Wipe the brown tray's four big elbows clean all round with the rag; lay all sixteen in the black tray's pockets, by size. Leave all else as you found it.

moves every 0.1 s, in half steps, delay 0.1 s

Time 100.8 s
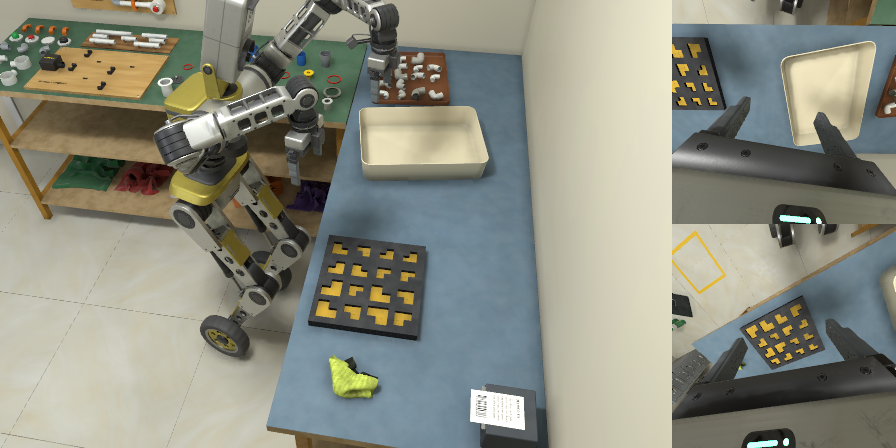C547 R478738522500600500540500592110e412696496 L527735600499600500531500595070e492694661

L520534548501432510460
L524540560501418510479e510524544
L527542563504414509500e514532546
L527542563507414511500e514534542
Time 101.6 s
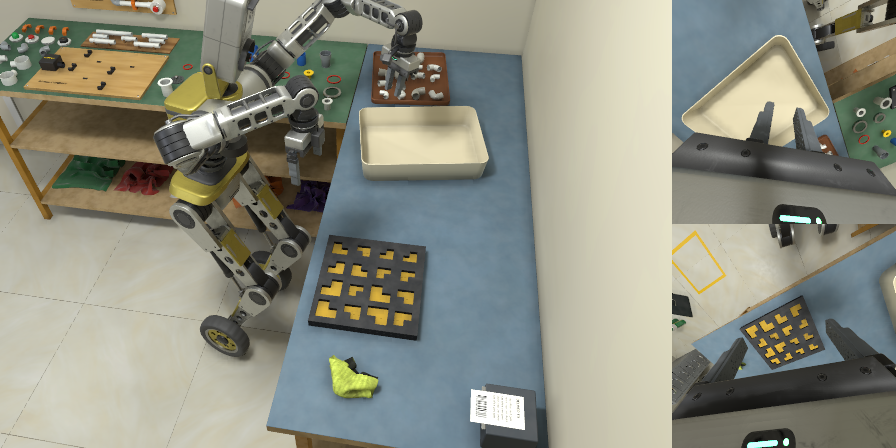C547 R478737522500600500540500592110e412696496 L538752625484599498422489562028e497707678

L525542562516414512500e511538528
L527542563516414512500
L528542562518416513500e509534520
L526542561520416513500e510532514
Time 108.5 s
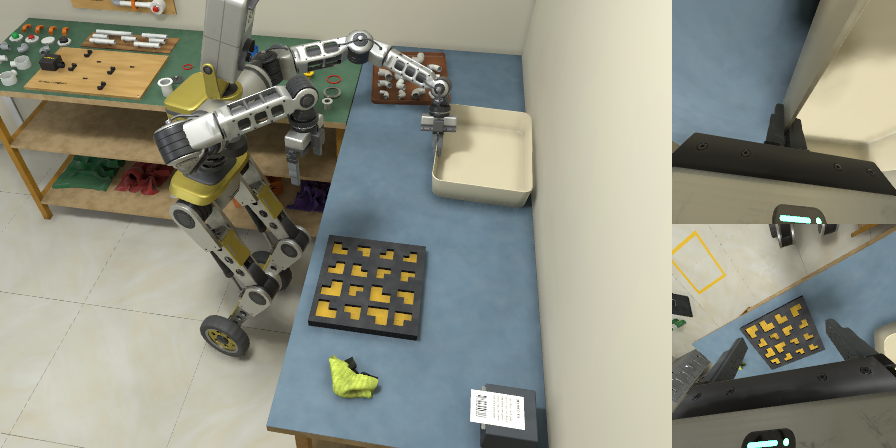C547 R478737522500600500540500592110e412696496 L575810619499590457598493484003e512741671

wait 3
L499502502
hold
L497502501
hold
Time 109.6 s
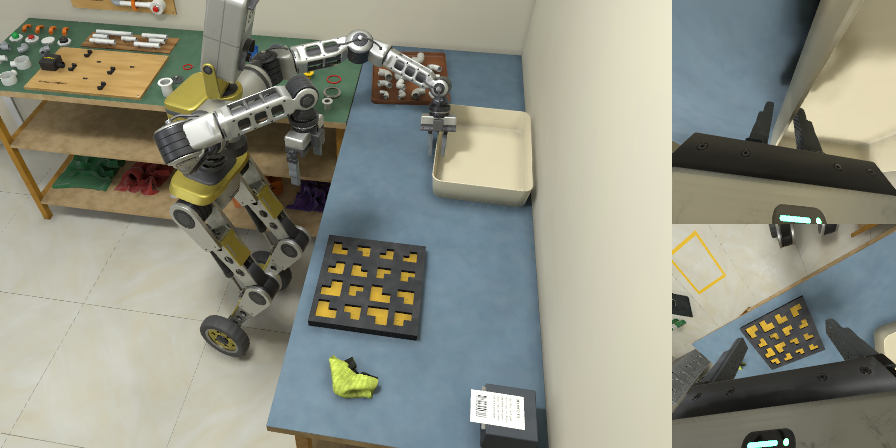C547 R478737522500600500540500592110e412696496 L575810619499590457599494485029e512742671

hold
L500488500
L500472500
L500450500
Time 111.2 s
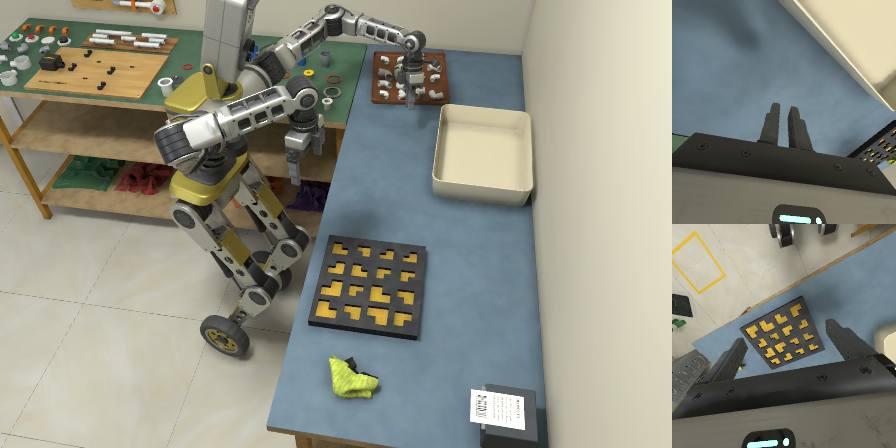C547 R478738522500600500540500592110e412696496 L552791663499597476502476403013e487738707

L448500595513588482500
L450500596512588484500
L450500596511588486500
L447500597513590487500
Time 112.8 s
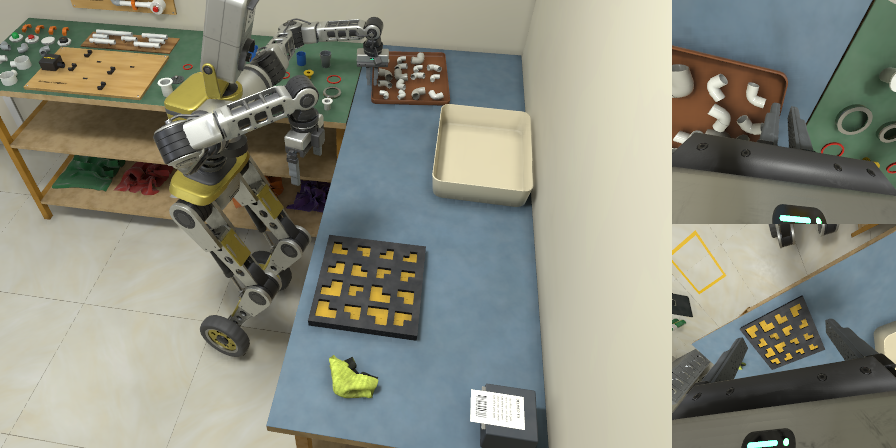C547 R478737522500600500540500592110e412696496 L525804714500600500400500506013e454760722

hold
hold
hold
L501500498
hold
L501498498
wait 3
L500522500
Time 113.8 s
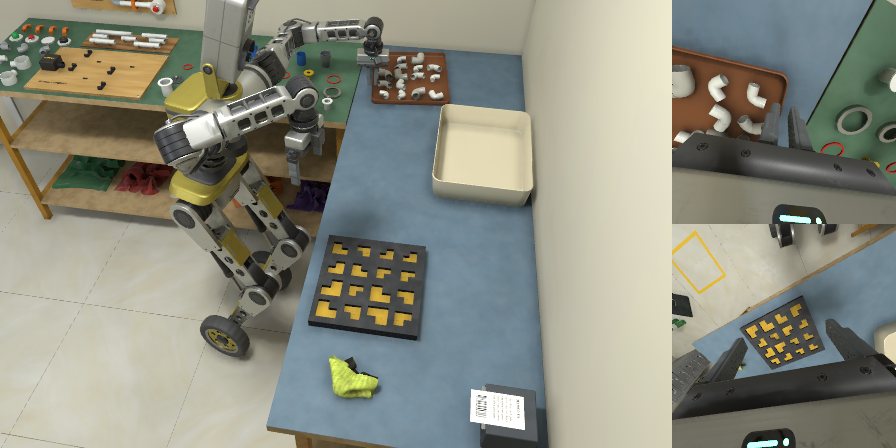C547 R478738522500600500540500592110e412696496 L525804714500600500400500506013e454759722

L503542499
L502550501
L500544500
L500538500
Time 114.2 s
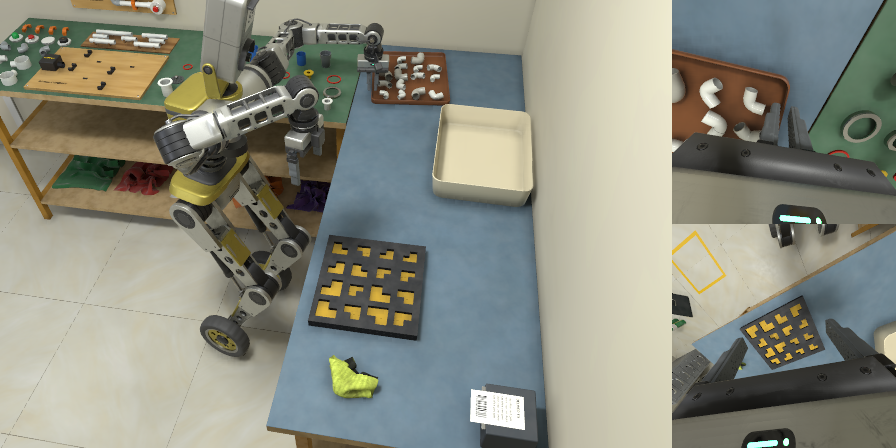C547 R478738522500600500540500592110e412696496 L525812714500600500400500506013e454759722

L500530500e503504499
L500518500e503504499
L500508500e498506499
hold
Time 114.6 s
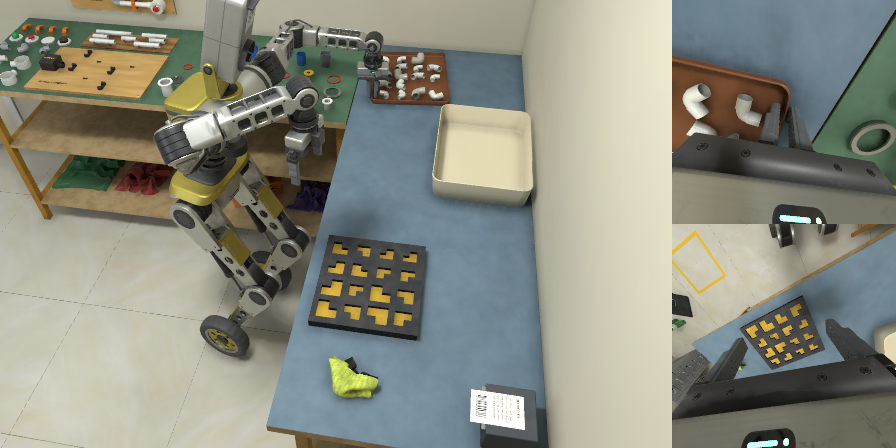C547 R478738522500600500540500592110e412696496 L526818714500600500400500506013e454760722

hold
hold
L500500500500500500487
hold
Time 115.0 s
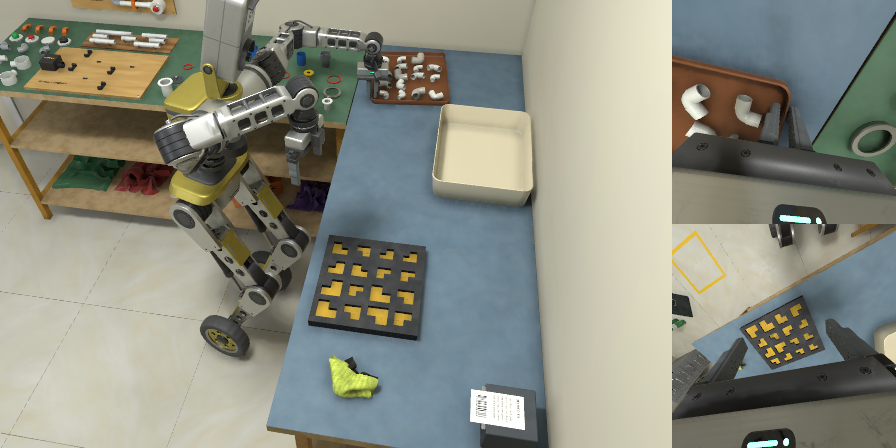C547 R478738522500600500540500592110e412696496 L525818714500600500400500506011e454760722

hold
hold
L497500501
L492500502500502500500
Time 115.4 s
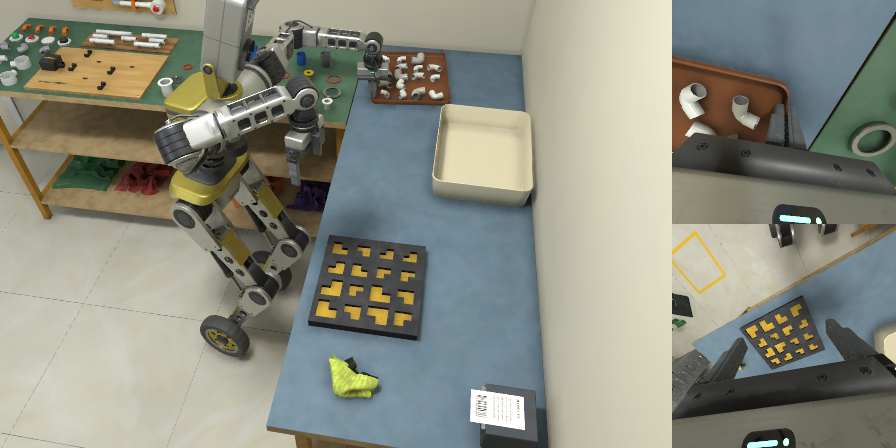C547 R478738522500600500540500592110e412696496 L525818714500600500400500505002e454760722

L482500506500504500500
L473500509500504500500
L464500506500504500500
L454500495500506500500
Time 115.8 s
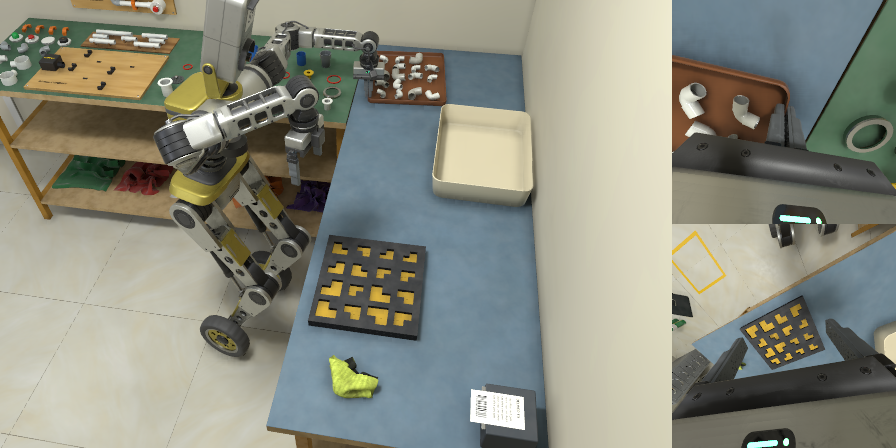C547 R478738522500600500540500592110e412696496 L520818715500600500400500509002e448762723

L456500468500506500500e461516499
L467500432e478514498
L478500406e498504499
L480500399499502502500e512498500
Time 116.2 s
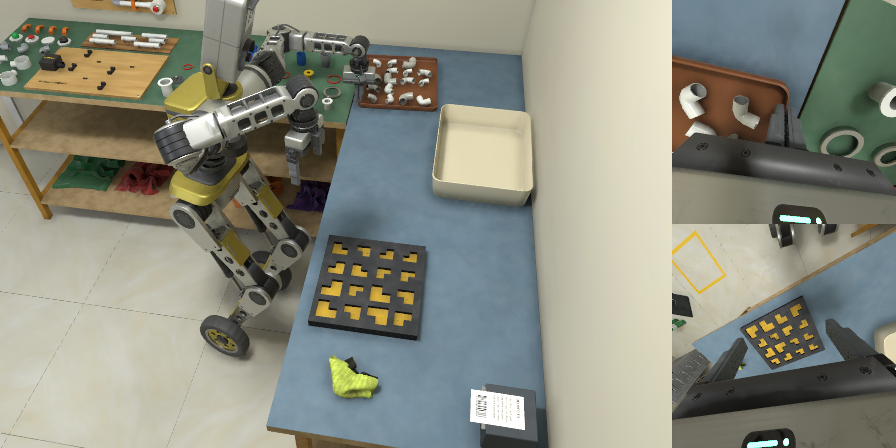C547 R478737522500600500540500592110e412696496 L512818702500600500401500511002e443764722

L481500397e523494500
L480500399e531490500
L480500399500504500500e542482500
L480500399e555472499
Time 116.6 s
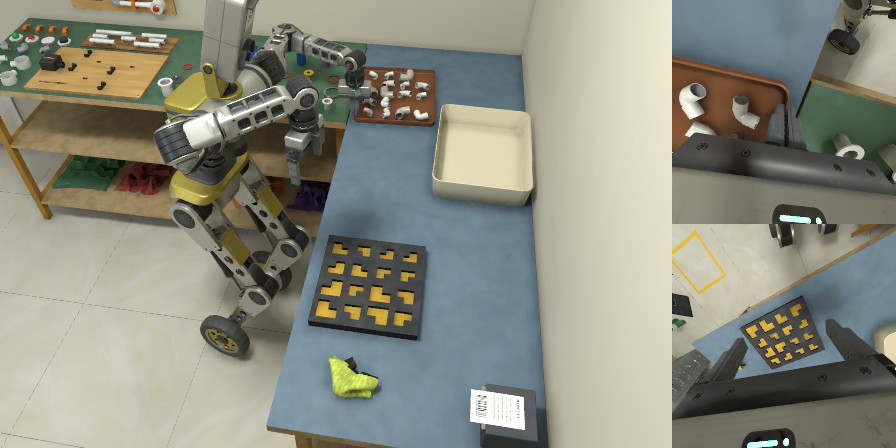C547 R478738522500600500540500592110e412696496 L508818681500600500401500511002e449762722

L480500399e569460495
L480500399e582450489
L480500399
L480500399
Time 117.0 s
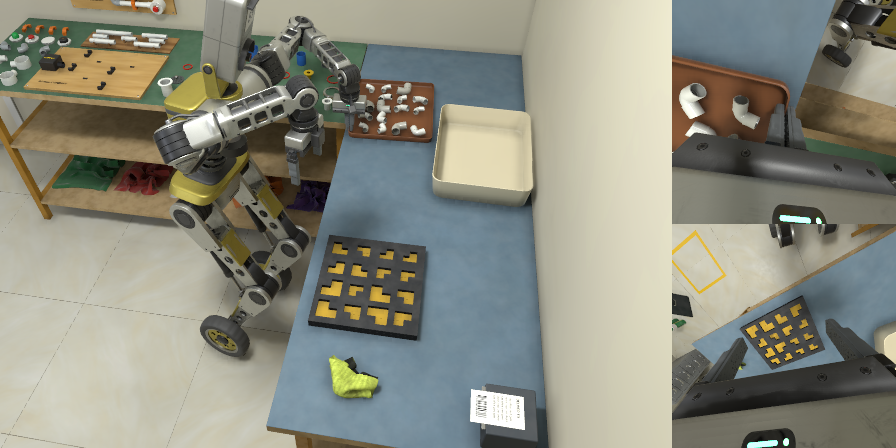C547 R478737522500600500540500592110e412696496 L503818659500600501401500512002e467752720

L480500399499502502500
L480500399e610466436
L480500399
L480500399498504499500
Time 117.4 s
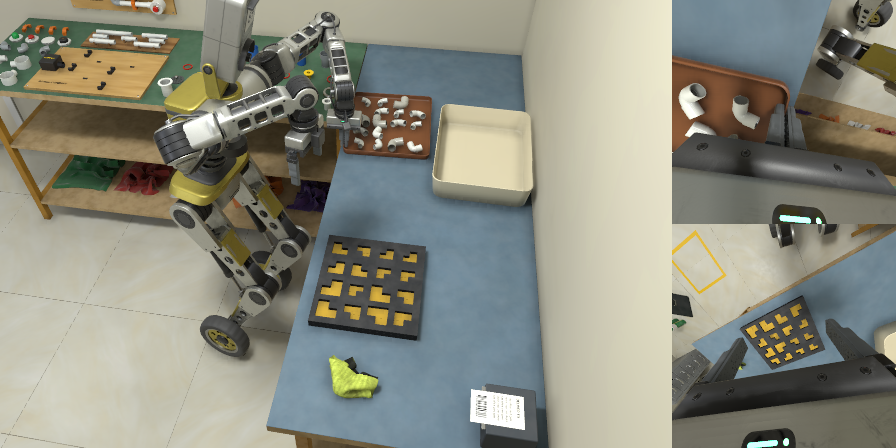C547 R478738522500600500540500592110e412696496 L499818637500600501401500512002e490744706

L483500398
L483500398
L480500399
L480500399
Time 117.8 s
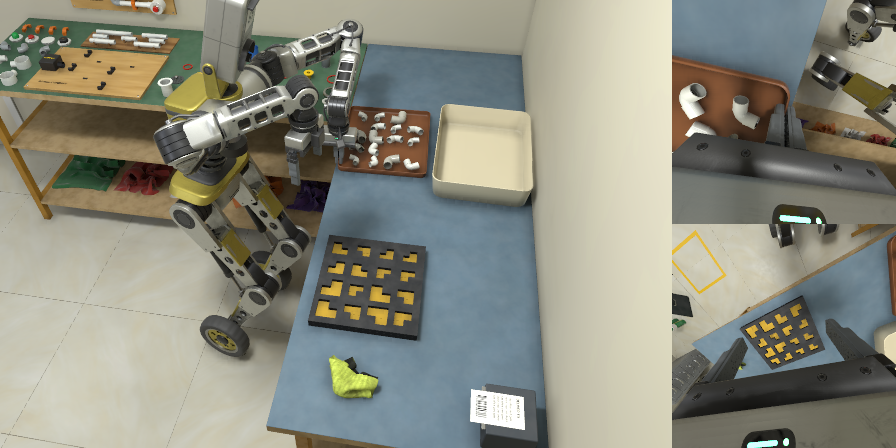C547 R478737522500600500540500592110e412696496 L495818615500600501401500513002e508741682

L480500399e543494388
L480500399497504501500e531492385
L480500399
L481500397
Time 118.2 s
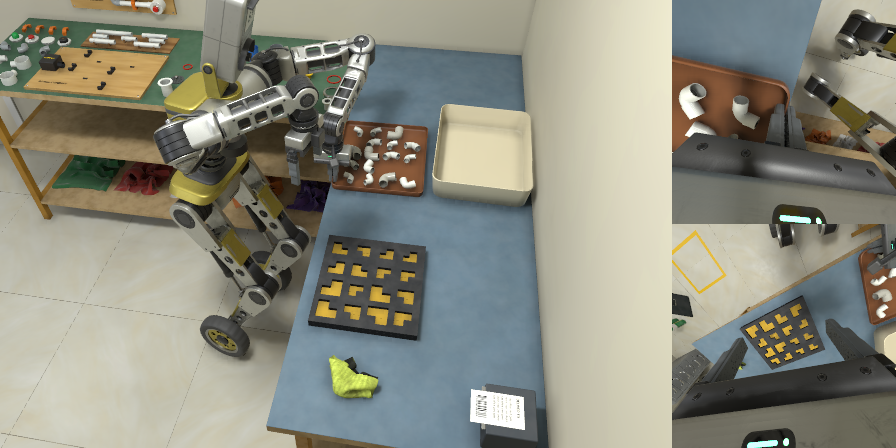C547 R478737522500600500540500592110e412696496 L490818593500600501401500515002e515740657

L482500400
L482500400498502499500
L481500401
L482500407497502501500
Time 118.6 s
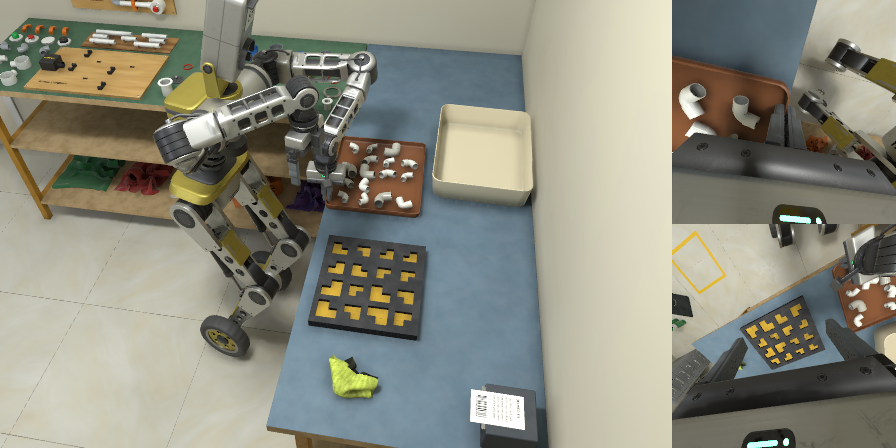C547 R478738522500600500540500592110e412696496 L486818572500600501401500515002e514743635

L485500418
L487500433
L492500453
L496500469
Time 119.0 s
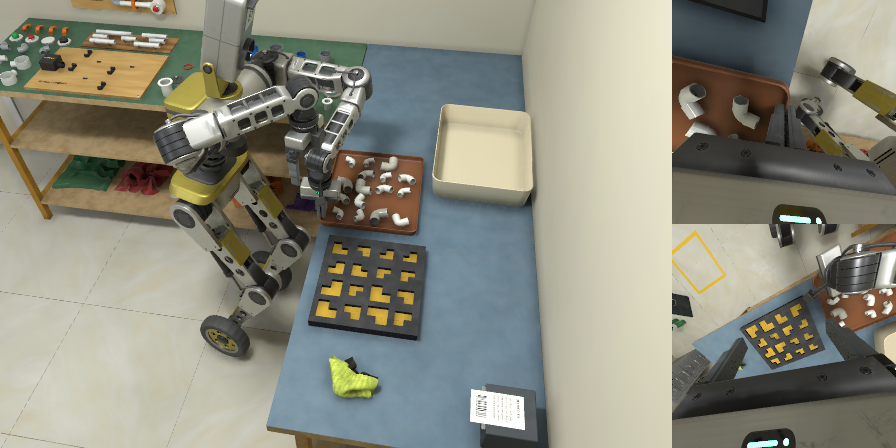C547 R478738522500600500540500592110e412696496 L483818557500600501401500516002e510745621

L499500483
hold
L499500497
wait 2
L500500500497502501511
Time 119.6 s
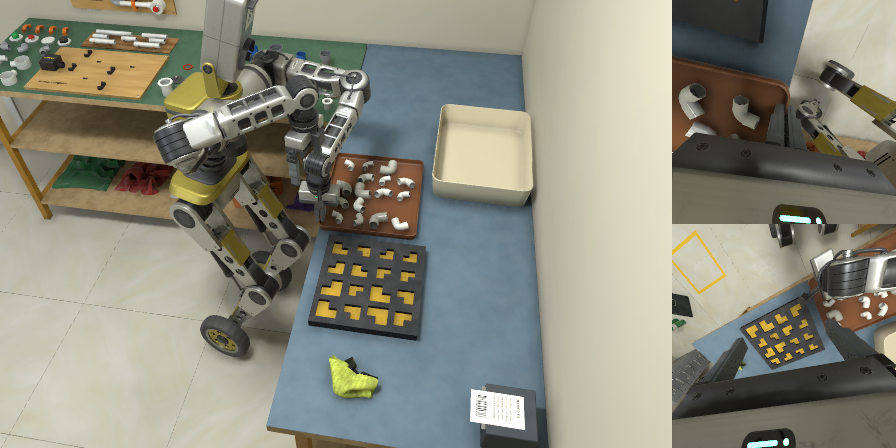C547 R478737522500600500540500592110e412696496 L483818555500600501401500516002e509745619

hold
hold
hold
L500494500
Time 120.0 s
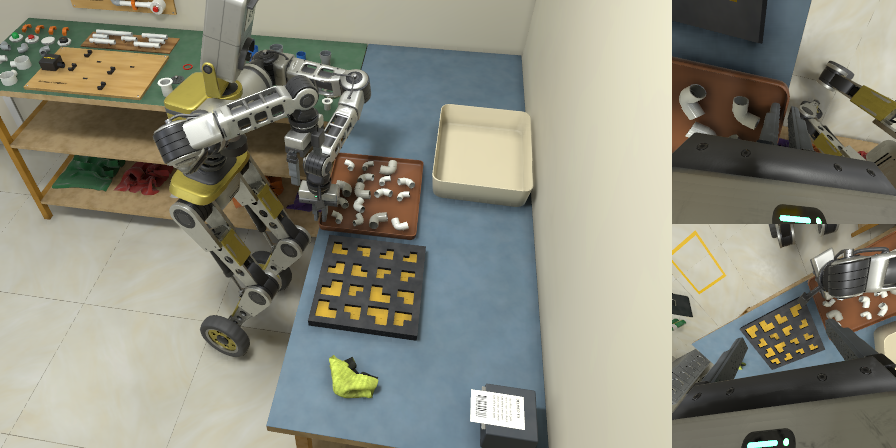C547 R478738522500600500540500592110e412696496 L483818555500600500401500516013e509745620

L500482500
L500460500
L501436498
L500420500
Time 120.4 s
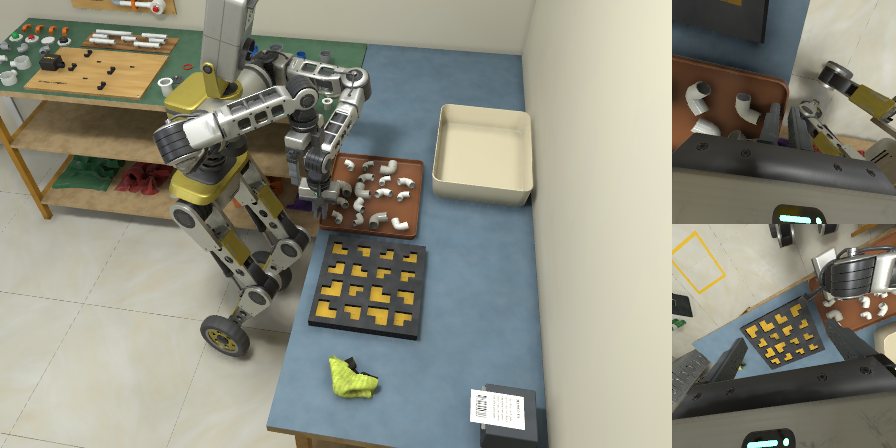C547 R478738522500600500540500592110e412696496 L483812555500600500401500516013e509741621

L500412500e494446506
L500408500e493448507
L500404500e491450506
L500416500
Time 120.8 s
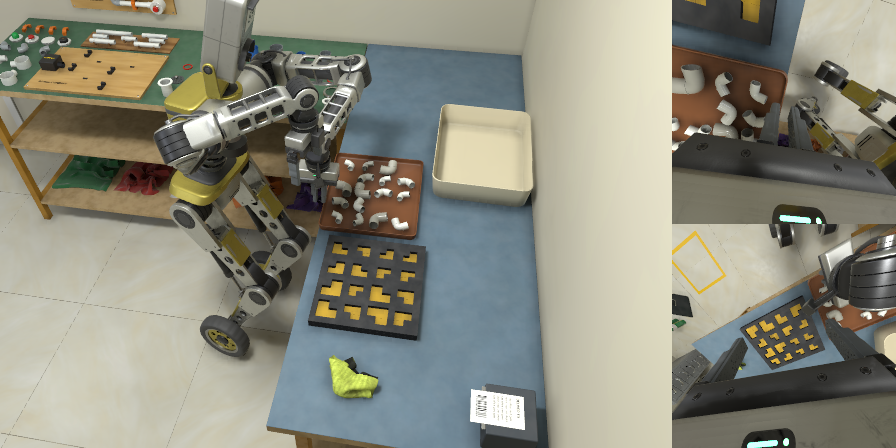C547 R478738522500600500540500592110e412696496 L483792555500600500401500516013e508730623

L500440500
L500468500
L500486500
hold
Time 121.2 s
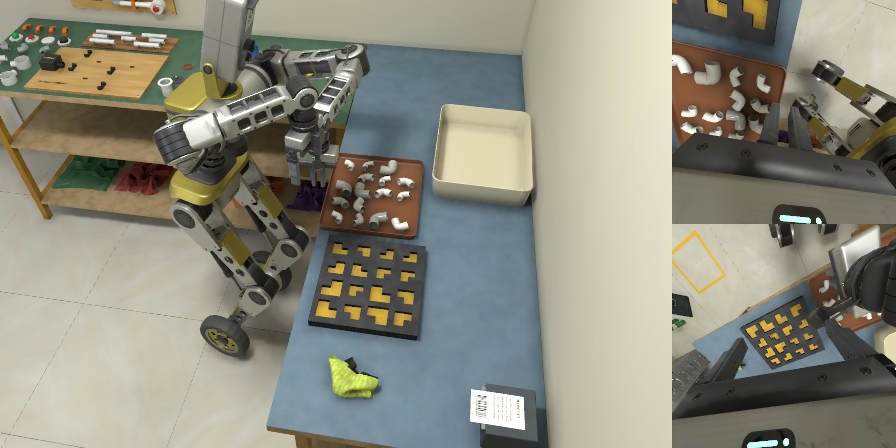C547 R478738522500600500540500592110e412696496 L483781555500600500401500516013e507726623

hold
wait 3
B500500496
B500500489
B500500481
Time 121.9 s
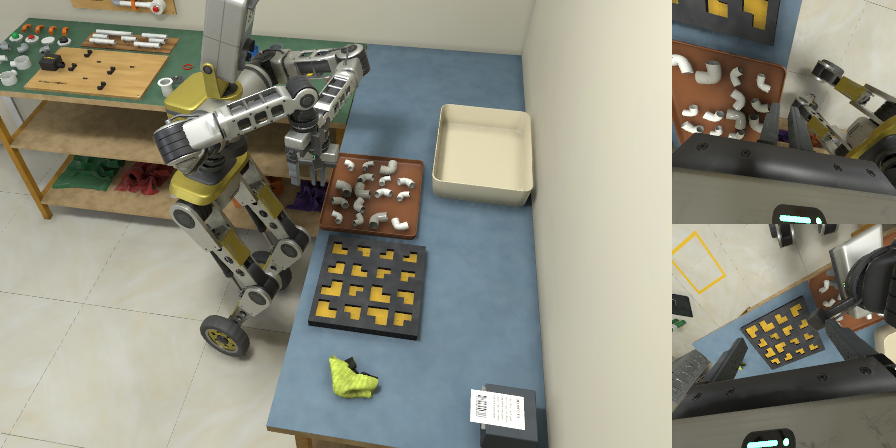C547 R478738521500600500541500591110e411696496 L482781554500600500401500517013e507726622

B500500474
B500500466
R498500499 B500500459
B500500452
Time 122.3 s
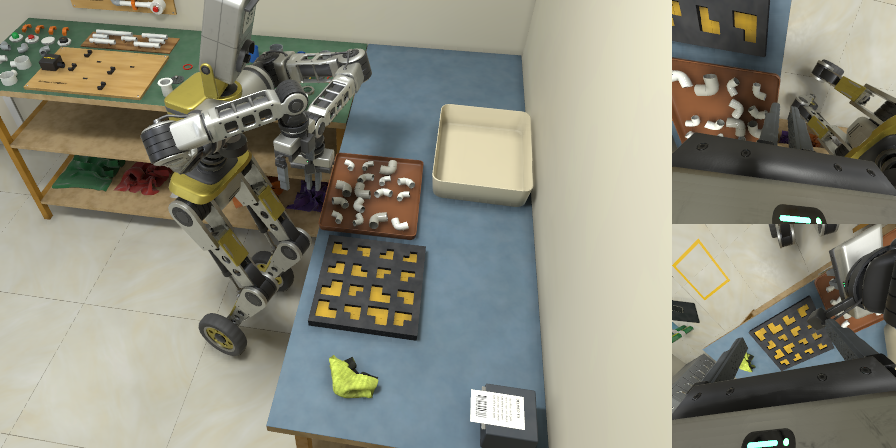C547 R470738516500600500549500587110e400696496 L478781548500600500403500526013e509726612

L498500499 B500500446
B500500441
B500500435
B500500430
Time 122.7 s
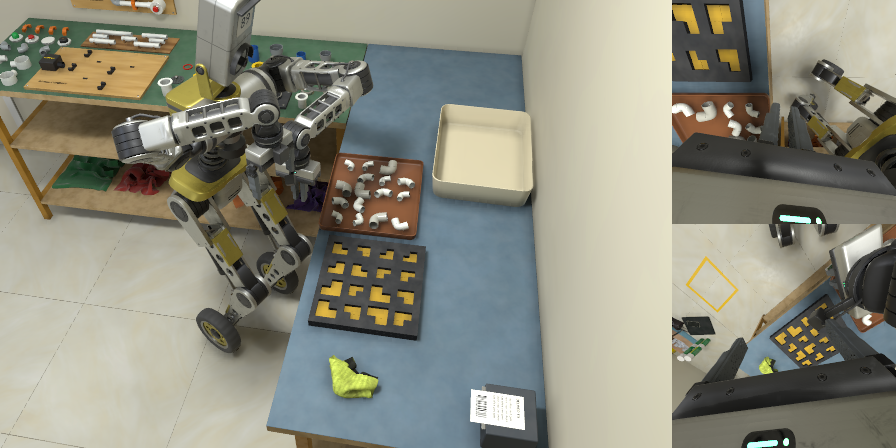C547 R455738506500600500562500578110e381696499 L467781537500600500409500541013e508726594

R498500499 B500500426
B500500423
B500500420
L498500499 B500500418
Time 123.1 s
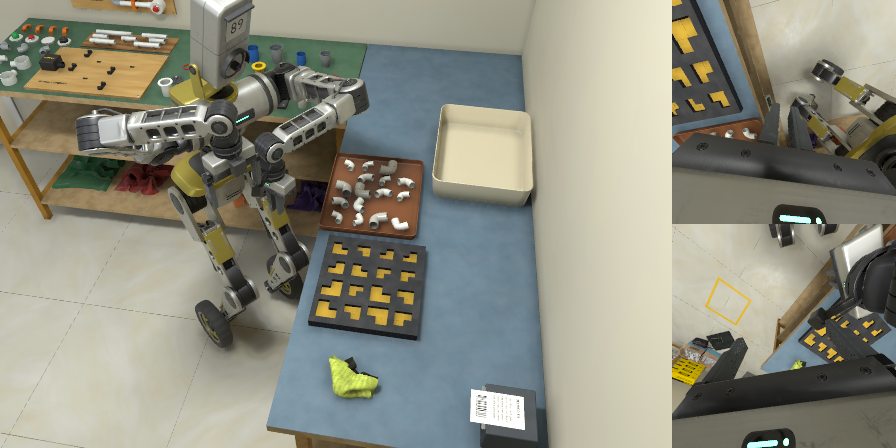C547 R431738498500600500578500562110e358696508 L451781525500600500421500561013e503726571

B500500417
B500500416
B500500416
B500500417
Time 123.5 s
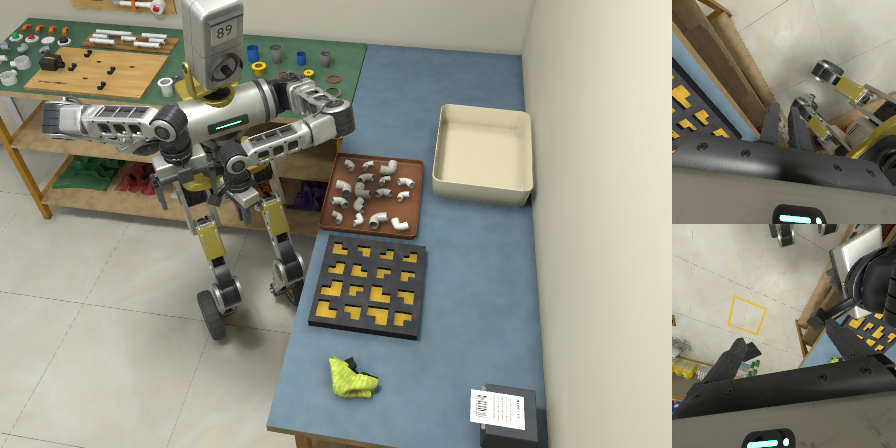C547 R404738495500600500591500541110e335696523 L429781517500600500438500579013e492726548

B500500419
B500500421
B500500424
B500500427
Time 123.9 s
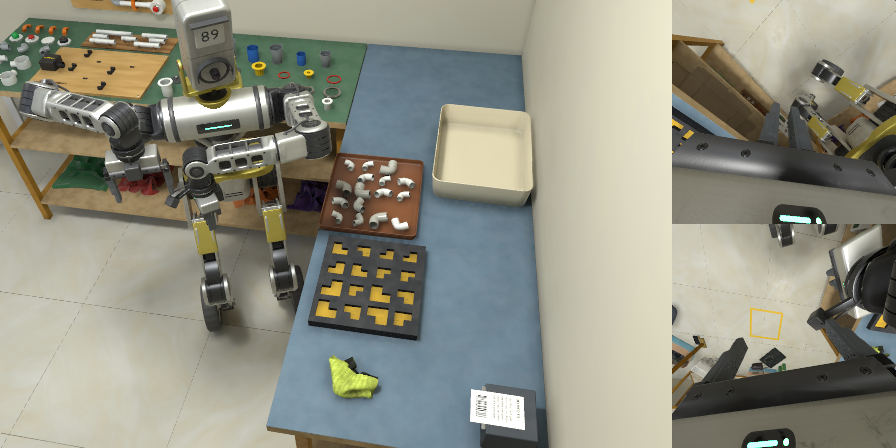C547 R378738499500600500598500517110e318696542 L408781514500600500459500591013e476726529

B500500432
B500500437
B500500443
L503500499 B500500448
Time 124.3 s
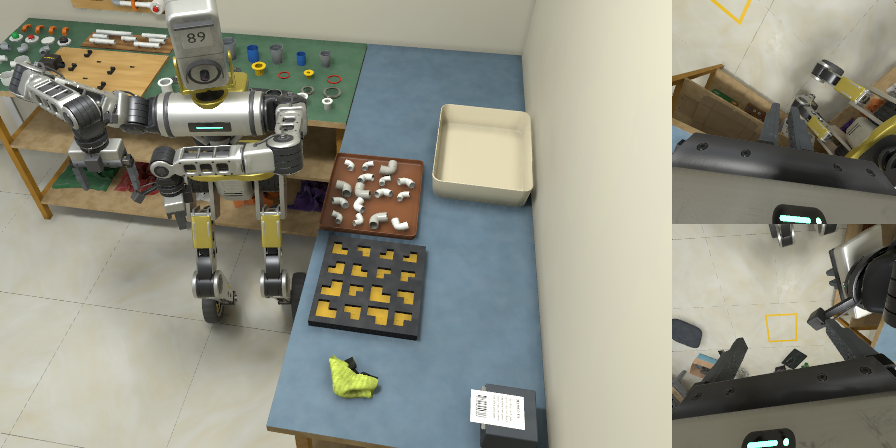C547 R357738507500600500600500497110e308696561 L390781516500600500478500598013e460726517

B500500455
R503500499 B500500462
B500500469
B500500476
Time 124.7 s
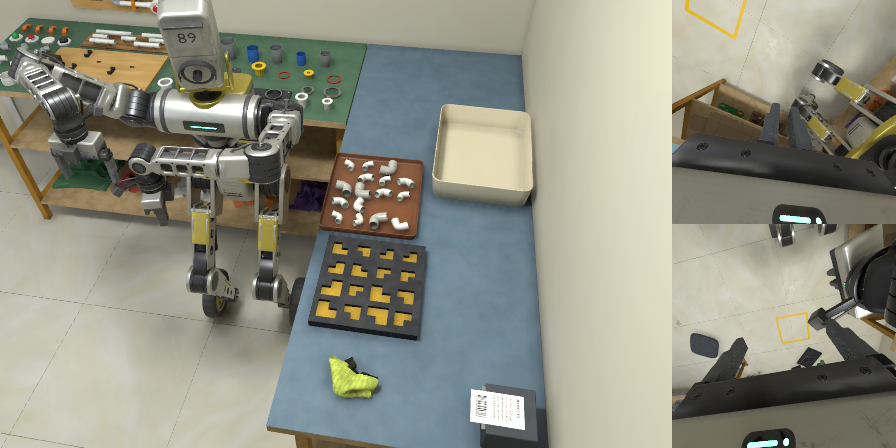C547 R346738514500600500599500484110e304696573 L379781518500600500491500600013e450726512

B500500484
R501500498 B500500492
B503500498
L501500498 B509500501
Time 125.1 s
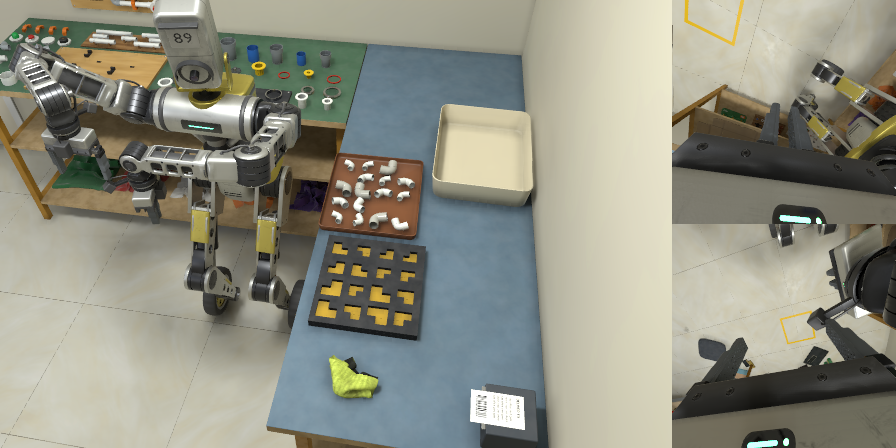C547 R342738517500600500598500480110e303696575 L375781520500600500495500600013e447726510

B519500501
B529500500
B538500499
B546500499
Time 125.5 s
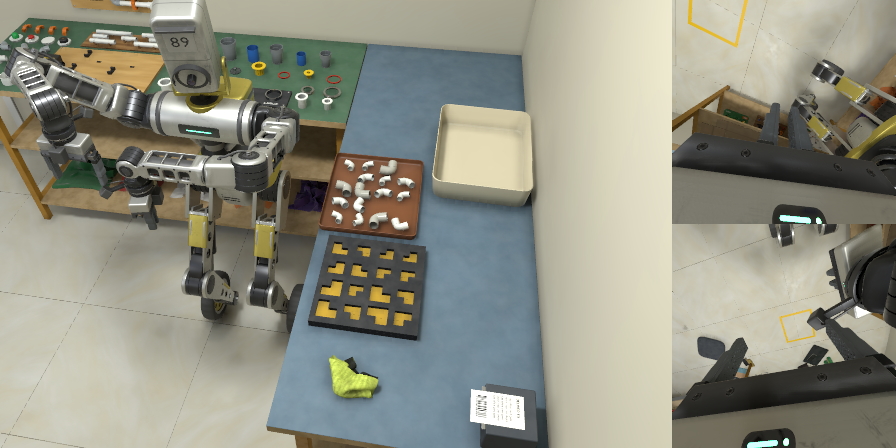C547 R341737508500600500598500481110e301696564 L374781510500600500495500600013e445726499

B553500499
B559500499
B564500499
B567500499
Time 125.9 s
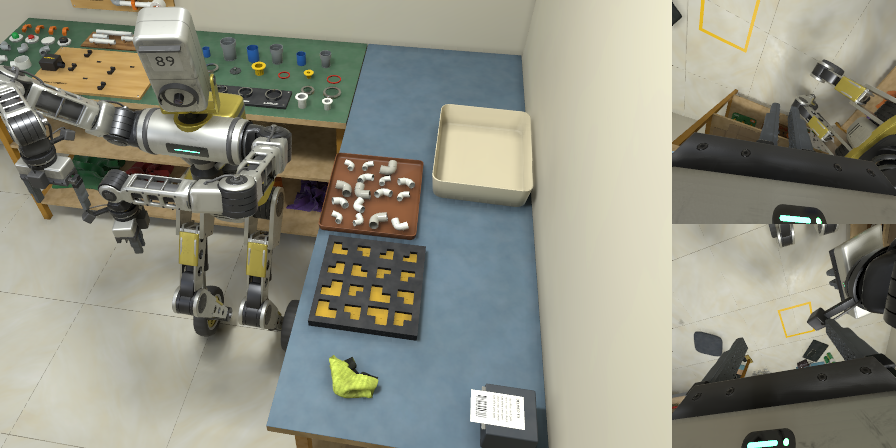C547 R336737485500600500598500480110e296696540 L369781487500600500495500600013e440726474

B568500500
B569500500
B569500499
R500500500 B567500499
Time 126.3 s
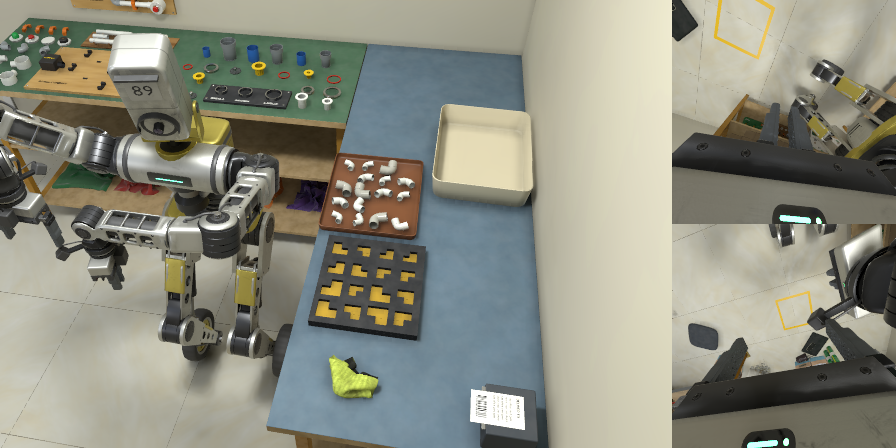C547 R330737456500600500598500480110e290696511 L363781458500600500495500600013e434726445

B563500499
B558500499
B552500499
B545500500
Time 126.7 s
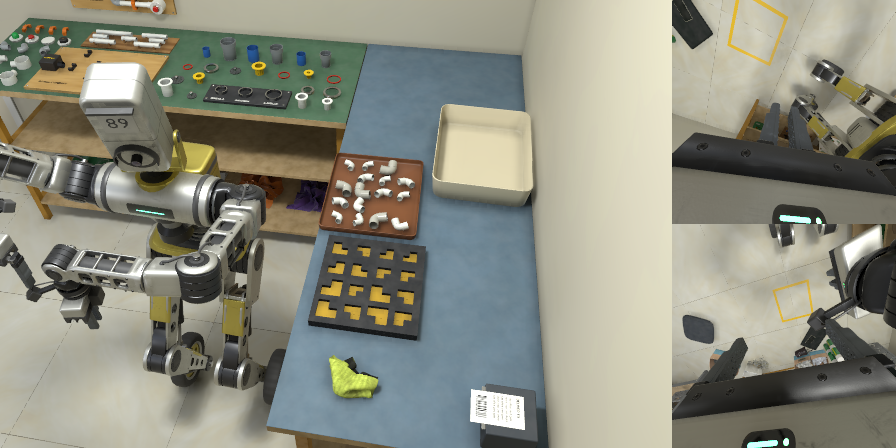C547 R324738429500600500598500480110e284696486 L357781432500600500496500600013e428726420

B537500500
B529500500
B520500500
B510500500
